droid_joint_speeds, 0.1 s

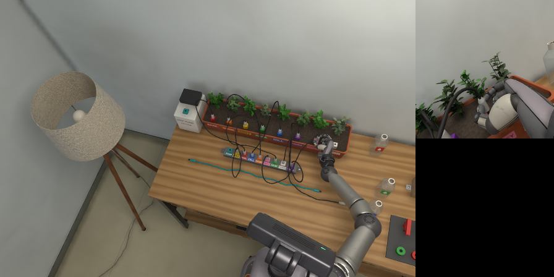R joints 70 28 80 67 -31 28 22, 709 -26 947, 57 78 -25, 80 -59 -1, 3, tips 15 27 90, 15 48 91, 5 38 52, -8 36 47. Torso joints 825. Base. Camera -79 6 2460, 38 27 -89, 33 -93 -15

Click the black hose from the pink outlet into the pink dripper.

[-0.06, -0.02, 0.01, -0.04, -0.11, 0.01, 0.08, 1.00, 0.000, 0.000, 0.000, 0.000, 0.000, 0.000, 0.000, 0.000, 0.000, 0.000, 0.000, 0.000, 0.000, 0.000, 0.000, 0.00]
